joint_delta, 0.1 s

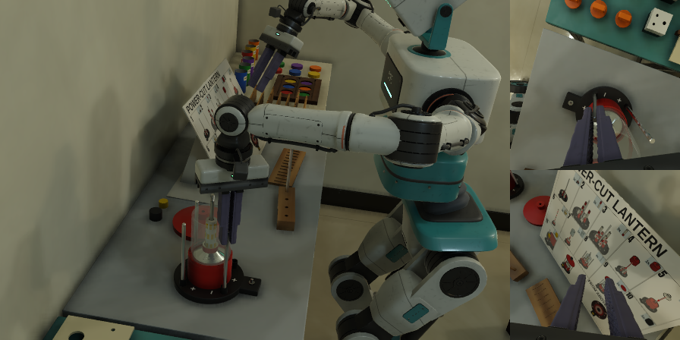R joints 113 70 -94 121 -83 69 16, 471 -221 241, 42 32 -85, 60 -80 0, 30. L joints 119 57 -122 81 -73 85 129, 506 415 158, 1 -1 -100, 94 34 0, 7. Torso joints 289. Base. Camera 474 1348 819, -1 -88 -48, -100 -3 7

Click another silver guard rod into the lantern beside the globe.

R500501500501500500500500 L502499502499502504500493 B500500500
